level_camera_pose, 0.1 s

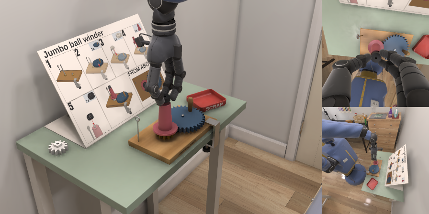R 3 493 890, 0 100 -1, 57 0 82, 19, tips 0 -22 176, 15 20 178, -15 19 177. Base. Camera 651, -1 51 86, 100 1 0
R501623472500600499557500582019t500500500i500500500m500500500 B500500500

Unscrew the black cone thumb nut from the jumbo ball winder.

R501623472500600499515501599004t500507497i500493497m500495498
